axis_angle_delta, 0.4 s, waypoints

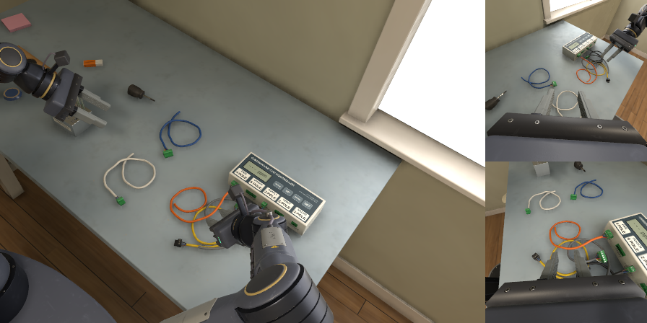R 483 -138 84, 21 68 -70, 96 -29 1, 30. L 485 206 217, 44 -63 -64, -82 -58 0, 46. Camera 53 -392 969, 55 27 -79, 55 -83 9

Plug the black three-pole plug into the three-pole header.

right position: -3.6 1.6 -1.6; rotation: 0.00 0.02 1.00 26.6
left position: 0.0 0.0 0.0
